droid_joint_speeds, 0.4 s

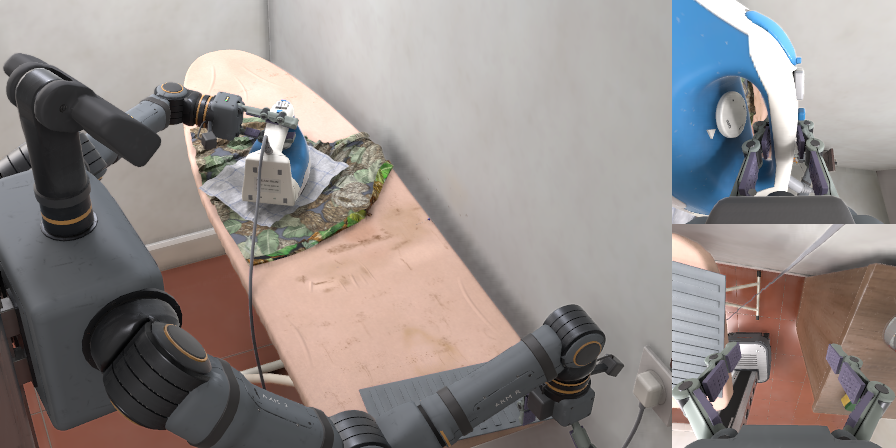R joints 43 15 69 11 -112 -6, 599 -326 68, 0 0 -100, 0 -100 0, 106. L joints 22 50 44 131 -73 -6, 596 495 126, 75 -64 -13, 11 -7 99, 25. Torso joints 722. Camera -171 -1077 1342, 37 67 -64, 87 -49 0

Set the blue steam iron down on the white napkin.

[0.01, -0.01, -0.02, -0.02, 0.01, 0.00, 0.00, 0.07, -0.04, -0.10, -0.06, -0.04, -0.03, 0.58, 0.000]
